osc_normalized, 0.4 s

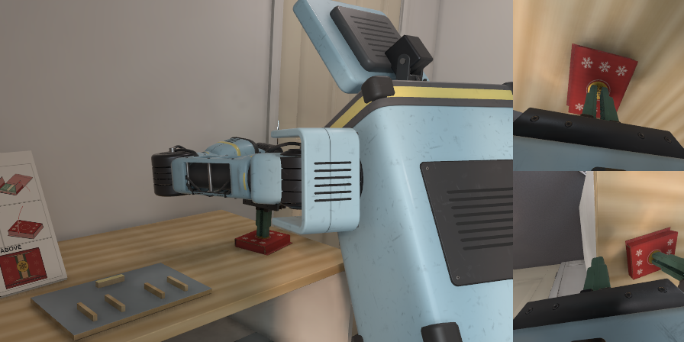R 539 1 64, -13 20 -97, -56 79 24, 0. L 498 156 36, 0 0 -100, 82 58 1, 8. Base. Camera -724 651 450, 92 -35 -18, -35 -94 4

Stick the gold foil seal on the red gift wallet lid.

[0.000, 0.000, 0.000, 0.000, 0.000, 0.000, 0.99, -0.059, 0.055, 0.261, -0.004, -0.009, -0.001, 0.13, 0.000, 0.000, 0.000]
